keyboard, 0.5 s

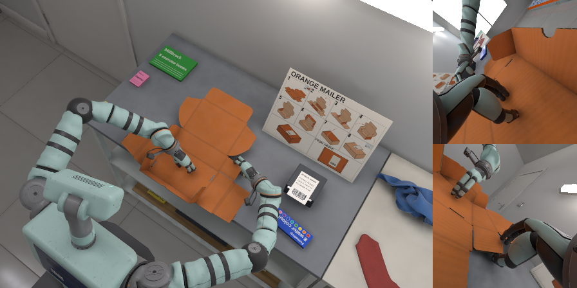R 107 1456 703, -31 80 51, -41 -60 69, 30, tips 12 18 104, 18 61 105, 3 60 105. L -108 1465 701, 3 100 5, -86 0 52, 31, tips 13 -17 105, 17 -61 105, 3 -60 105. Base. Camera 2300, 1 87 48, 100 -1 0

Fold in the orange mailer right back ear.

R> a35 r38 s3 k2 q13 l2 x1 L> z16 thumb -2 -2 0
